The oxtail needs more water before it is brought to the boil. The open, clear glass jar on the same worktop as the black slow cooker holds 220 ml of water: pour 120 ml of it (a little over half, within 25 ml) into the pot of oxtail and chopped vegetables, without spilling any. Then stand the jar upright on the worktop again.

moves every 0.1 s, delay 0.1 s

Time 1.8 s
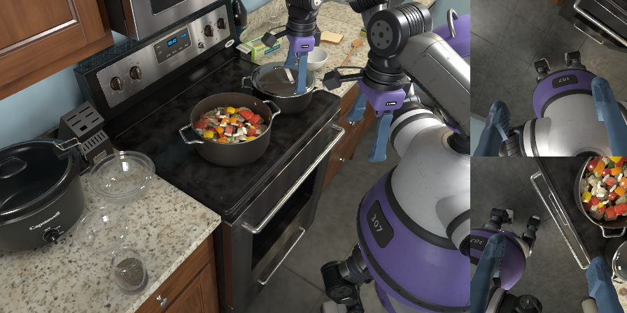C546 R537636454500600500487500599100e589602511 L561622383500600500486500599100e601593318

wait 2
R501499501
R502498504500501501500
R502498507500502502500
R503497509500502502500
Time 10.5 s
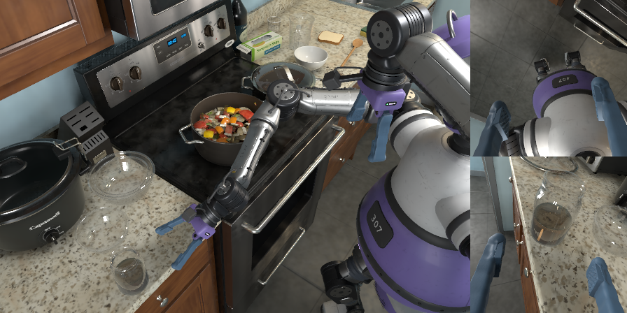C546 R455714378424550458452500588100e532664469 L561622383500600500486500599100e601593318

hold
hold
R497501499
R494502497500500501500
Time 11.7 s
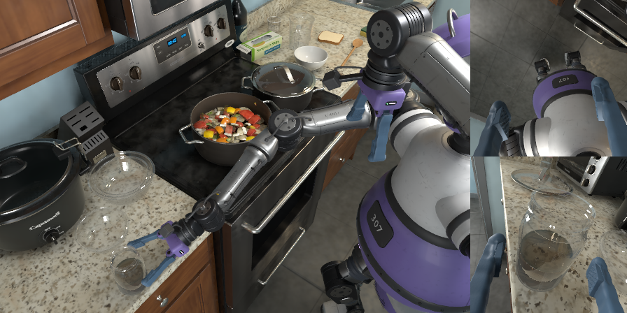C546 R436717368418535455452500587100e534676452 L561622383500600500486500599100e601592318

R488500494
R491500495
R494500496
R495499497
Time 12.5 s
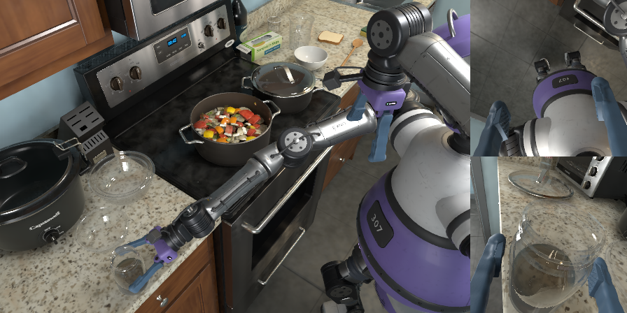C546 R430717365418535455452500588100e539679436 L561622383500600500486500599100e601593318

hold
hold
hold
hold
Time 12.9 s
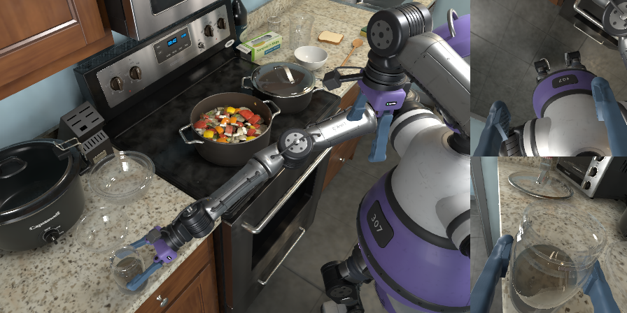C546 R430717365418534454451501587083e539679435 L561622383500600500486500599100e601593318

hold
hold
hold
R500497500
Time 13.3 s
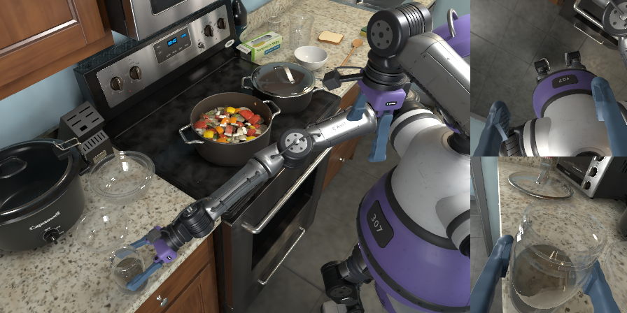C546 R430717365418534454451501587083e539679435 L561622383500600500486500599100e601593318

R500492501
R500483501
R501475503
R503467507
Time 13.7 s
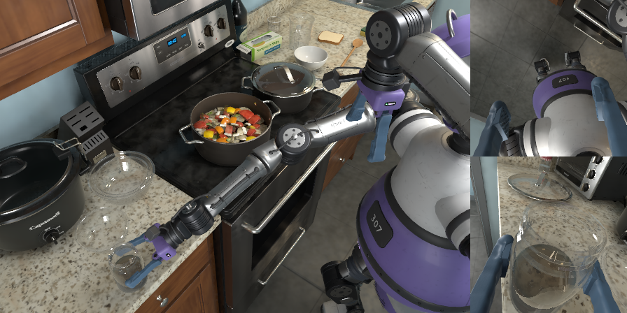C546 R430713365418535455452501588083e538677437 L561622383500600500486500599100e601593318

R505462512500502500500e490469530
R508460520500503500500e492465536
R512459528500505500500
R514461537500507501500
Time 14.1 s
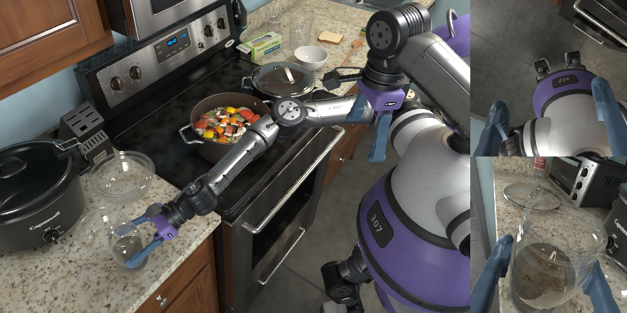C546 R433695374416535459456500590083e533661455 L561622383500600500486500599100e601592318

R516467541500508501500
R517473544499508500500e504479545
R518478546499509500500e508478543
R518482549500509500500
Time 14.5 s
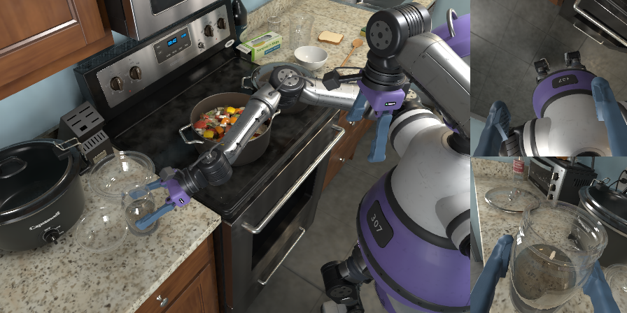C546 R440684390412534468466501594083e533653471 L561622383500600500486500599100e601592318

R519485550500509500500
R519488550500510500500e513490539
R519490550500510500500e515491537
R519492550501509500500e517492536
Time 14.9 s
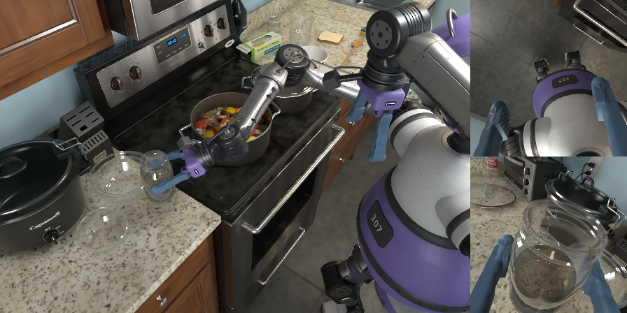C546 R448678412408534481480501598083e538647489 L561622383500600500486500599100e601592318

R520494551502509499500e518494535
R520495552504509498500e519494532
R520496551506509498500e521494531
R520498551507508498500e521496528
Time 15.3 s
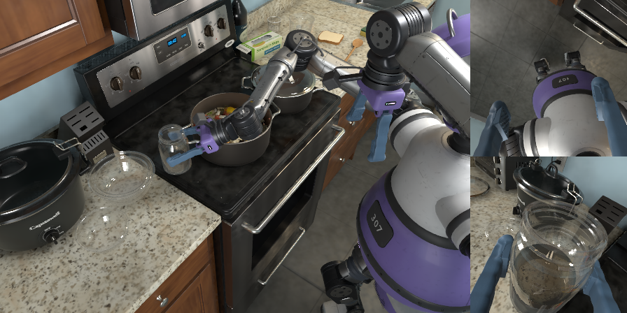C546 R456676435407536494493497600083e546644505 L561622383500600500486500599100e601592318

R520498551509508498500e522497528
R520499552510508497500e523499527
R520500552511507497500e524500525
R520500551513506497500e525501524
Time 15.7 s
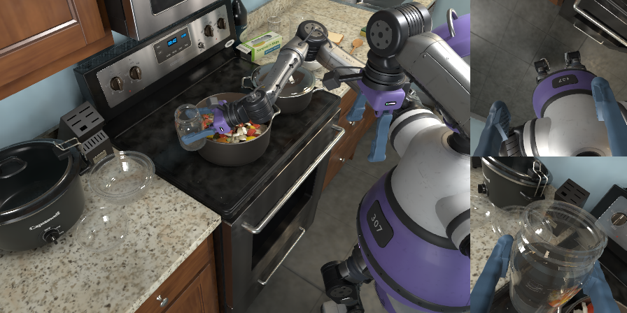C546 R465676457408539510504483599083e555643518 L561622383500600500486500599100e601592318

R521501551514506496500e526503524
R521502552514506496500e527505523
R520502552515505496500
R520502551516504496500
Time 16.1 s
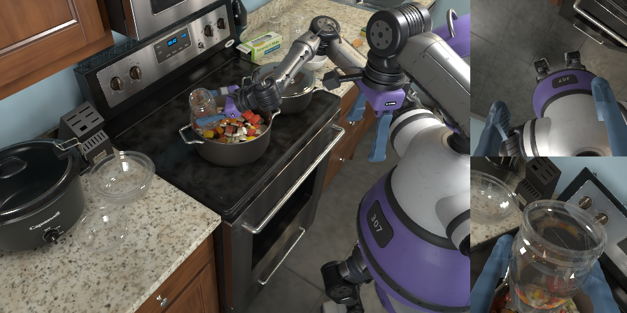C546 R473677480412540526510463592083e567645529 L561622383500600500486500599100e601593318

R521502551516503495500e530522522
R521502550517502494500
R520502549517502494500
R517502542516501495500
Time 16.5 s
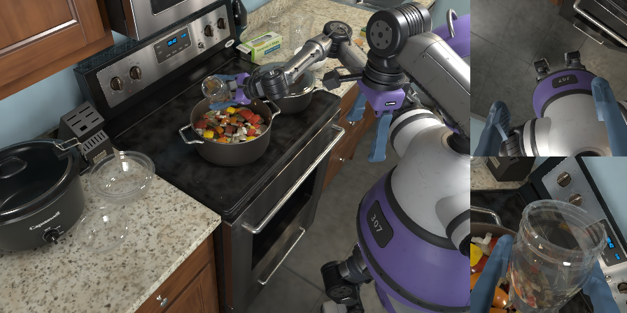C546 R482678502416538538510441580082e581653539 L561622383500600500486500599100e601593318

R514502533514500495500
R510501524511500496500
R507500517508501497500
R505500510506501497500
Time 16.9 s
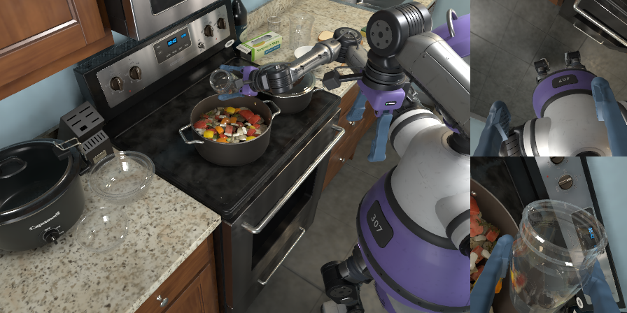C546 R487679516418535545506426567082e591661544 L561622383500600500486500599100e601593318

R502499504504500498500
R501499501
hold
hold
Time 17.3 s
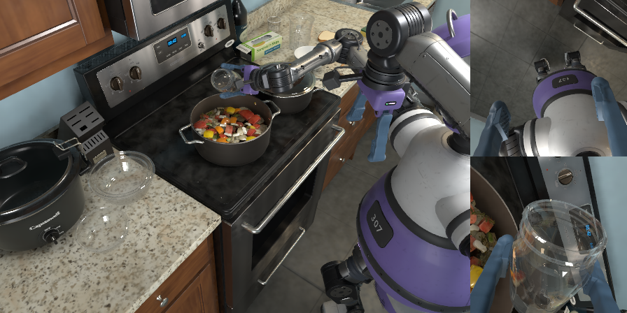C546 R488679518419535547504423564082e593662545 L561622383500600500486500599100e601593318

hold
R500499499504500499500
R500500499507500498500
R501502500510500496500
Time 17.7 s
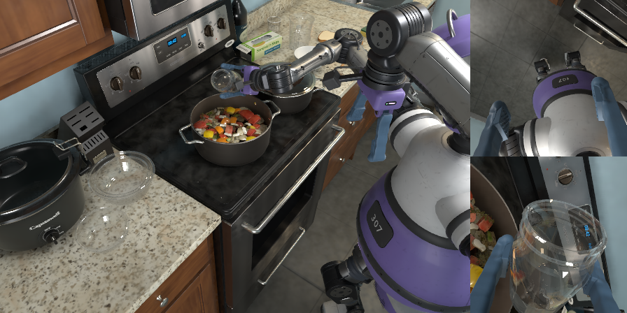C546 R488680518419534549503421561082e592662545 L561622383500600500486500599100e601593318

R501504500512500495500
R501505500514500495500
R500505500515500495500
R501504500512500495500
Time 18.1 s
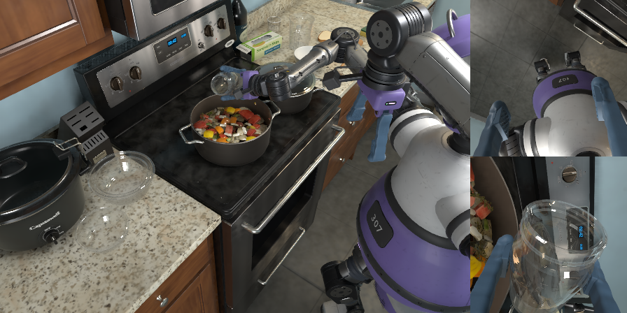C546 R488682518422529555498410544082e589661544 L561622383500600500486500599100e601593318

R501502500507500497500
R501501500504500498500
R500500500503500499500e498504500
R500500500502500499500
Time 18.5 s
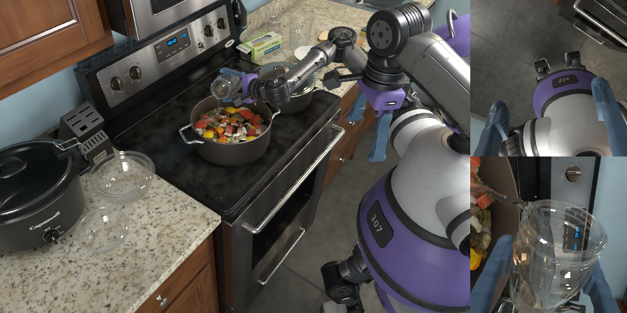C546 R488683519423527558494407535082e587660543 L561622383500600500486500599100e601593318

R501500500502500499500
R501499500502500500500
hold
R500500499501500499500
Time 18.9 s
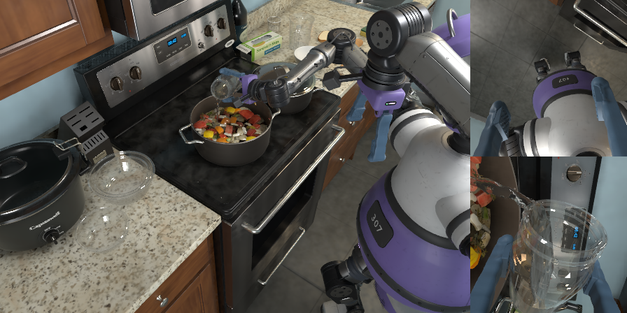C546 R488684519423526558493406533082e587661543 L561622383500600500486500599100e601593318

R500499499502500499500
R500499500
R500500500502500500500
hold
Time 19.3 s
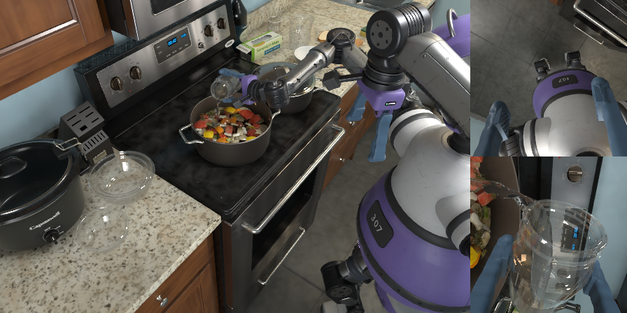C546 R488684519423525559492405531082e586661543 L561622383500600500486500599100e601593318

R501499499502500499500
R501499499
hold
R500500500502500500500
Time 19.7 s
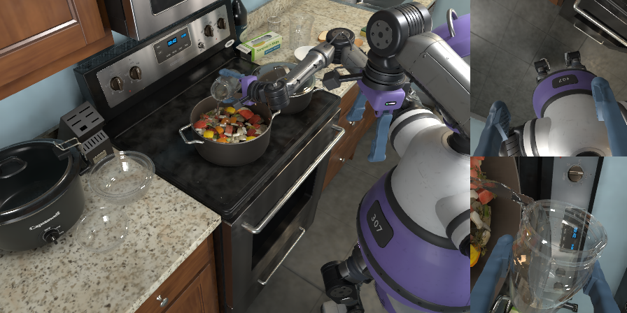C546 R488684519423525559491405529082e586661543 L561622383500600500486500599100e601593318

R500500500502500499500
hold
R500499500501500500500
R501499500502500500500
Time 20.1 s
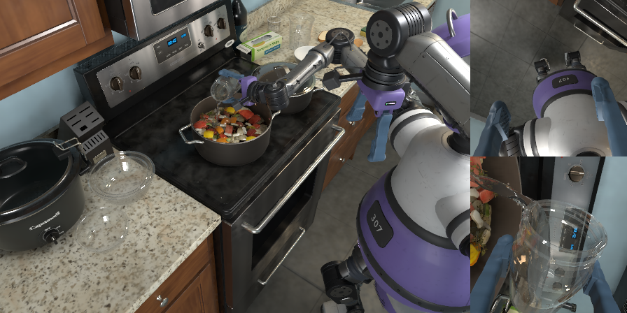C546 R488685519424524560491404527082e586661542 L561622383500600500486500599100e601593318

R501500500502500499500
R500500500502500499500
hold
R500500499502500500500
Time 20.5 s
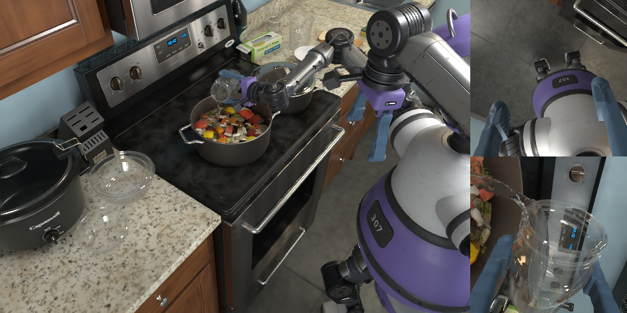C546 R488685519424524560490404525082e585661542 L561622383500600500486500599100e601593318

hold
R501500500502500499500
hold
R501500500501500499500
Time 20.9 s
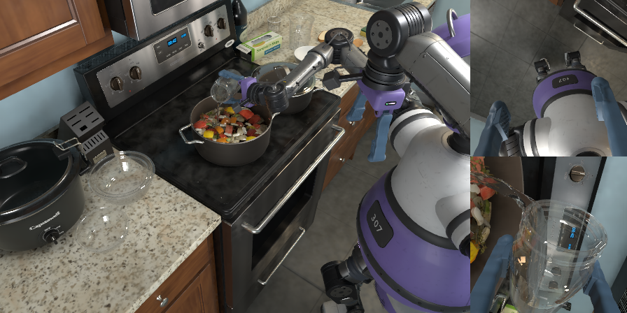C546 R488685519424523561489403523082e585661542 L561622383500600500486500599100e601593318

R500500499502500499500
R500500499
R500500500502500500500
hold
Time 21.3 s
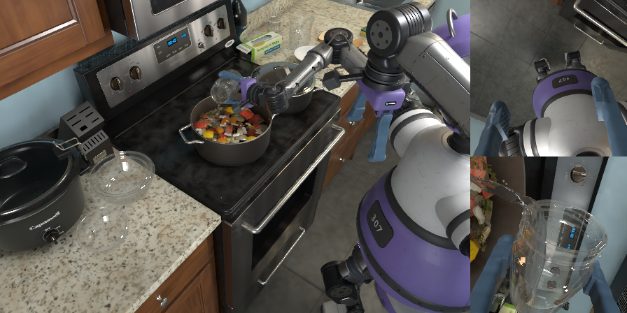C546 R488686519424522561488403521082e585660542 L561622383500600500486500599100e601593318

R501500500502500499500
hold
R500499499502500500500
R500498500502500500500
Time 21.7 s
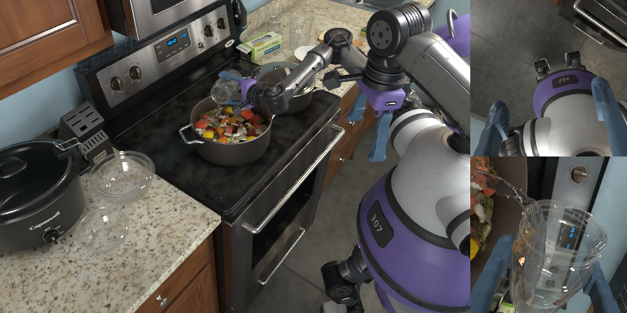C546 R488686519424521562488402518082e584661542 L561622383500600500486500599100e601593318

R500499500502500499500
hold
R501499500501500499500
hold
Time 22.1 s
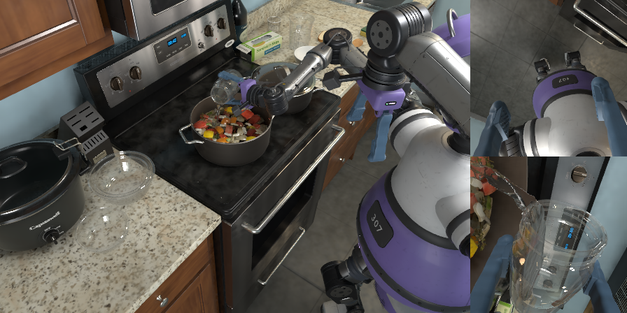C546 R488686519424520562487402516082e584660542 L561622383500600500486500599100e601593318

hold
R500499499498500501500
R500498499495500503500
R500495500492500504500
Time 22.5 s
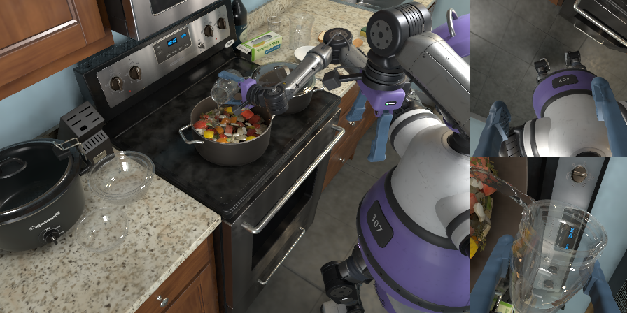C546 R488686519424522561488403520082e584661542 L561622383500600500486500599100e601593318

R500493500489500504500
R500491499486500505500
R500491499484500507500
R500491499483500507500
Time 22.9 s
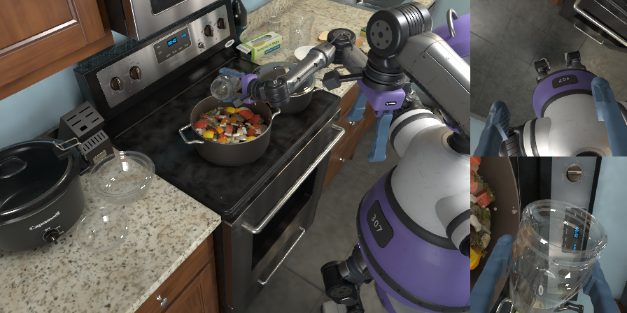C546 R488683519423527557494407537082e587661543 L561622383500600500486500599100e601593318

R500491499484500506500
R500493499486500506500
R500495499488500505500
R501496499492500503500
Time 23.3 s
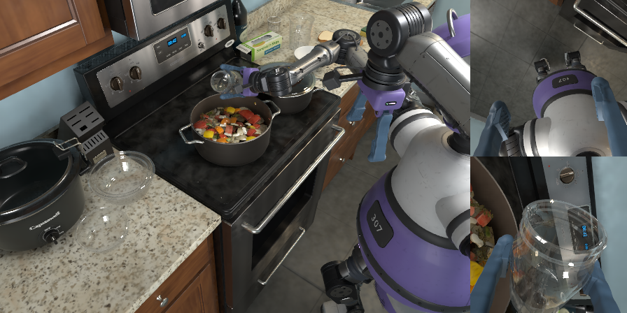C546 R488680518420533550502419558082e591663544 L561622383500600500486500599100e601593318

R501497499496500502500
R500498499498500501500
R500499500
hold
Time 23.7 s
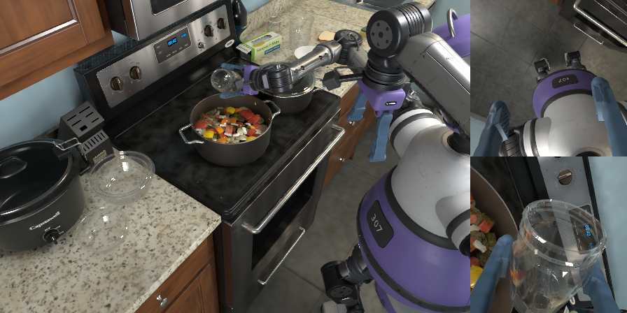C546 R488679518419535548504423563082e592663545 L561622383500600500486500599100e601593318

hold
hold
hold
hold
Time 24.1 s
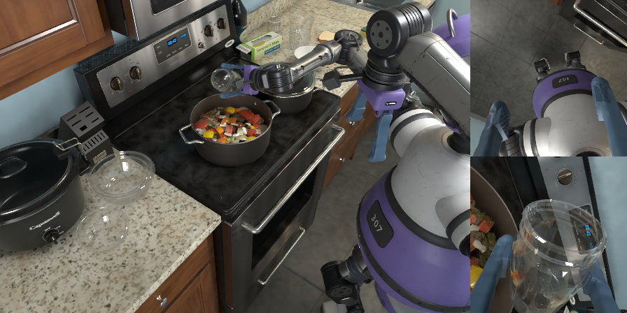C546 R488679518419535548504423563082e593663545 L561622383500600500486500599100e601593318

hold
hold
hold
hold
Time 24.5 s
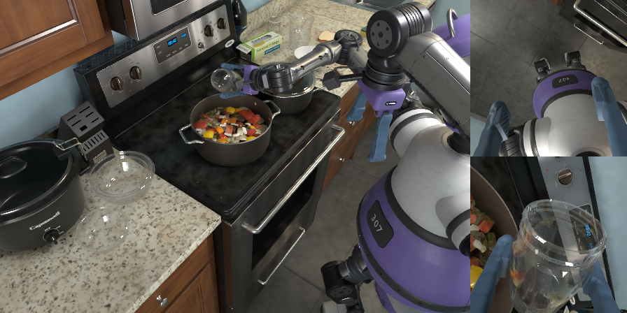C546 R488679518419535548504423563082e593663545 L561622383500600500486500599100e601593318

hold
hold
hold
hold
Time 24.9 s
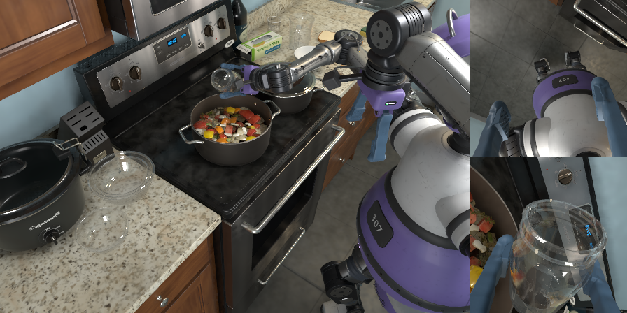C546 R488679518419535548504423563082e593663545 L561622383500600500486500599100e601593318

hold
hold
hold
hold
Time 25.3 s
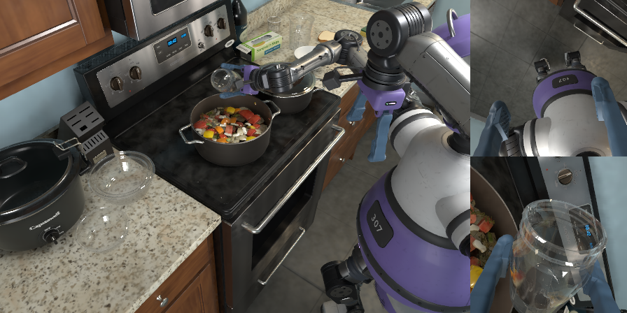C546 R488679518419535548504423563082e593663545 L561622383500600500486500599100e601593318

hold
hold
hold
hold
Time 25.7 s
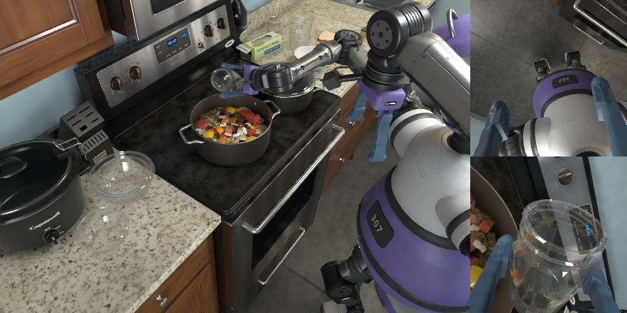C546 R488679518419535548504423563082e593663545 L561622383500600500486500599100e601593318

hold
hold
hold
hold
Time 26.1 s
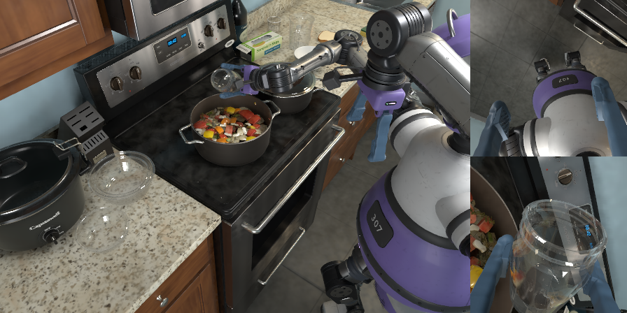C546 R488679518419535548504423563082e593663545 L561622383500600500486500599100e601593318

hold
hold
R500499498499500501500
R499499496498500501500
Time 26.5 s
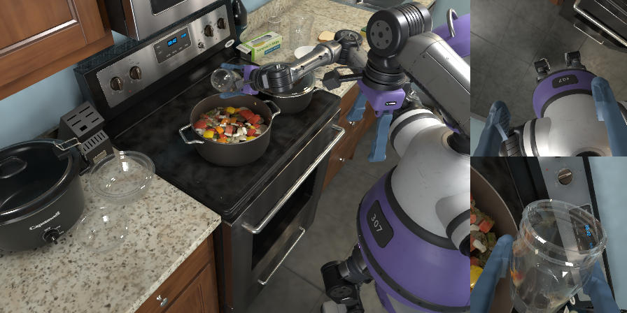C546 R488679518419535548504423564082e593663545 L561622383500600500486500599100e601593318

R497498491495500502500
R494498486493500503500
R491497477491500504500
R488496469488500505500e479486492
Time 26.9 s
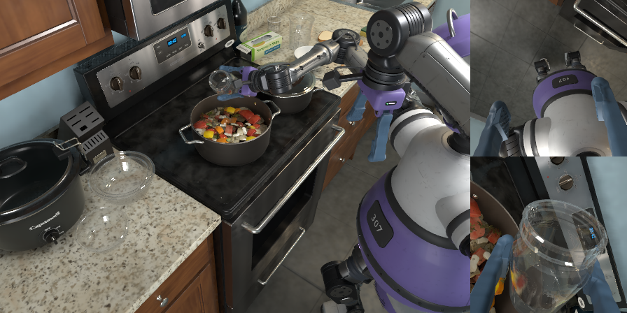C546 R486679513418536544507429570082e590662544 L561622383500600500486500599100e601593318

R484496460485499506500
R481495454484499506500
R480497450484499505500
R480496449484497505500
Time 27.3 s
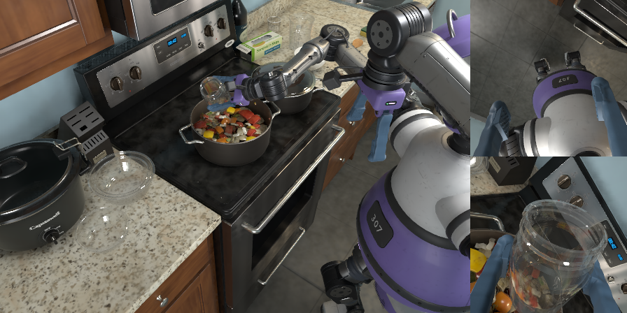C546 R479678495415538535512448585082e578656539 L561622383500600500486500599100e601593318

R480496449484496505500e470488479
R480496449485495504500e472490479
R480496448486494504500e473493478
R480498448487494504500e474495477
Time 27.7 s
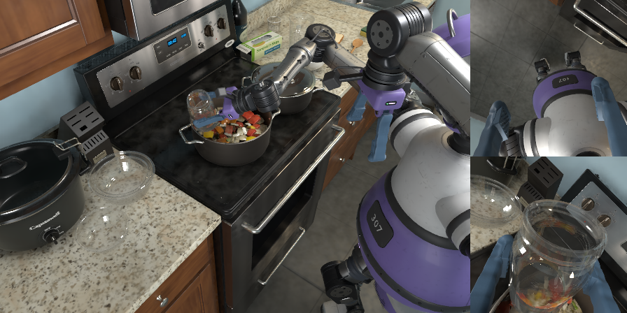C546 R470677472411540520509471595082e564651529 L561622383500600500486500599100e601593318

R480498449488494503500e475497476
R480498449489493503500e476502476
R480498449490492503500e478502476
R480500449491492503500e478502473
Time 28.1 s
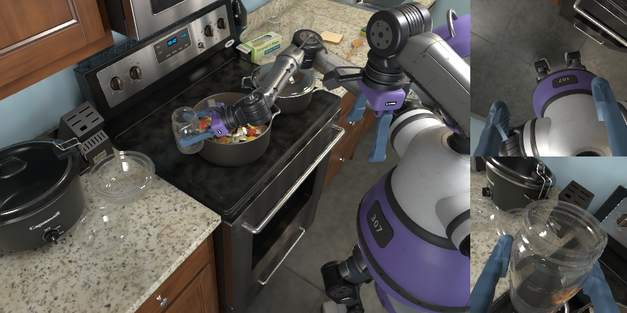C546 R461676449408538504500489599082e553650517 L561622383500600500486500599100e601593318

R480500449493491503500e479502471
R481501449495491503500e480505470
R481502450497491502500e481505468
R480504450499490501500e482505466
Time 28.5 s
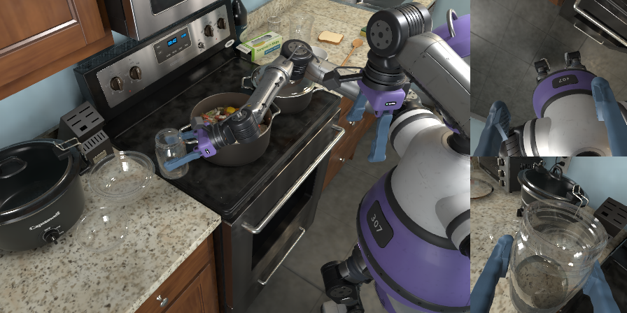C546 R453677426407535489488500599082e543651504 L561622383500600500486500599100e601593318

R480506450500490501500e484506465
R481508451500490500500e486507464
R481510452500490500500e488508463
R482512454500491501500e490508462
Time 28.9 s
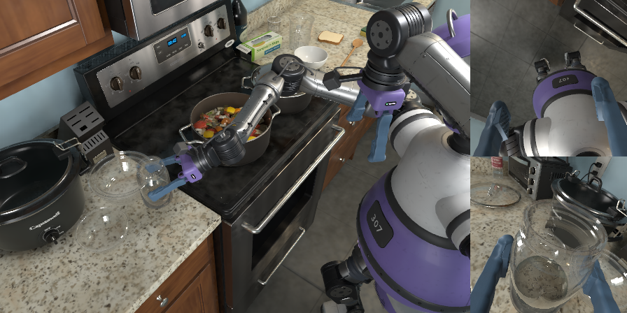C546 R444681403410535475474501596082e536654487 L561622383500600500486500599100e601593318

R484514458501491501500
R485516463501492501500
R486518467500493501500
R488520470500493501500
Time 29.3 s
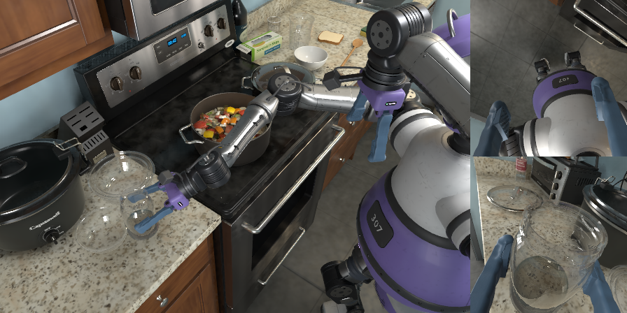C546 R437688385413535464462501592082e533659470 L561622383500600500486500599100e601592318

R490523474501494500500
R491524478501495500500
R492525482501496501500e503516474
R494525487e503516476
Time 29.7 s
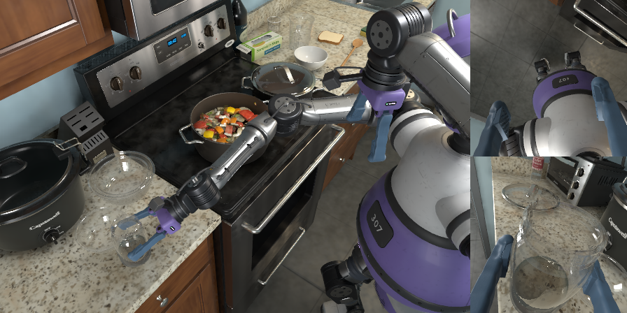C546 R433699373417535457454501589082e533667456 L561622383500600500486500599100e601593318

R495525491501499501500e505517481
R496523495500499500500e504515484
R498521497500499500500e504514489
R499517499e502512491
